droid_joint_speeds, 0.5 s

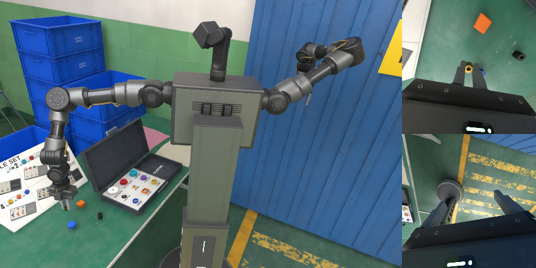R joints -11 126 12 120 -69 29 133, 374 -492 1299, 0 0 -100, -1 -100 0, 110. L joints -3 86 -117 90 30 -4 -101, -67 651 880, 0 0 -100, -19 -98 0, 17. Torso joints 932. Base. Camera -997 122 1845, 87 -6 -50, -3 -100 8

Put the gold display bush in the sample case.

[0.00, 0.00, 0.00, 0.00, 0.00, 0.00, 0.00, 0.00, 0.03, 0.05, 0.09, 0.69, -0.03, -0.57, -0.18, 1.00, 0.000, 0.000, 0.000, 0.000]
